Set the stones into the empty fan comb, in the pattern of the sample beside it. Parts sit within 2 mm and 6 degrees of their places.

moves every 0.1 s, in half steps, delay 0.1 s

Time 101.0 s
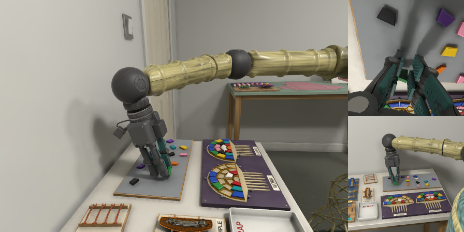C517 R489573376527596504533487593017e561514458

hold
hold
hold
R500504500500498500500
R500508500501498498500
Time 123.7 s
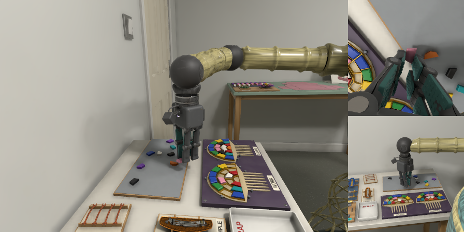C517 R512570386499600500443499582015e565508495

R588510460501430498500e498514493
R559510473501454498500
R528508487499476496500
hold
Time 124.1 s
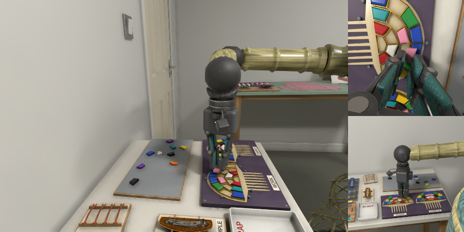C517 R531571377499600500409499542015e565510494

hold
hold
R500504500
R501508498
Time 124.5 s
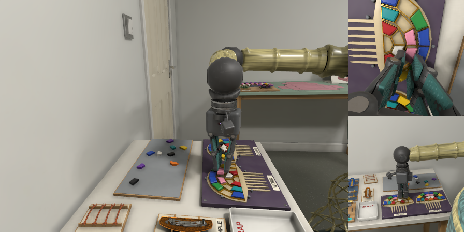C517 R532572377501600500408501539015e564510493

R501508498
R500506500
hold
R500502500499498502510
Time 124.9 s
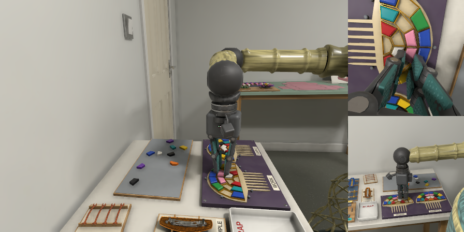C517 R532573377501600500408501539015e564511493

R499500498499498502506
R501500498500500500500
R500500500
R500498500
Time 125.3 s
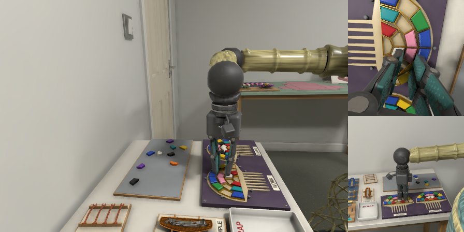C517 R532574377500600500408500539021e564511493

R500486500
R496476499
R477478500
R452488499502502501500
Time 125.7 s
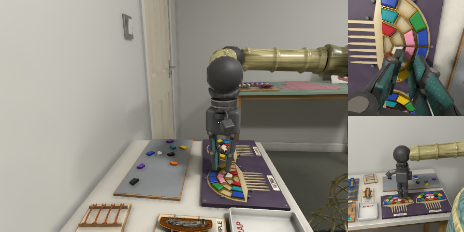C517 R531570377500600500408500539021e564509493

R422494497500506500500
R402496496500506500500
R391498497500506500500e490508452
R388502498e489512443
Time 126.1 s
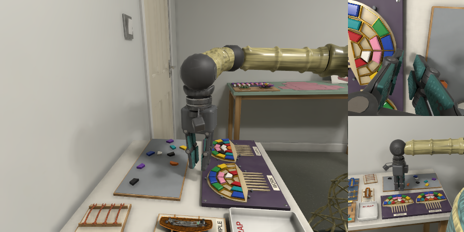C517 R513569376501600500409501542021e563508487

R388506498499506502500e491510442
R389510497501506504500e492508431
R389514497501506504500e493512421
R393516496e494518415
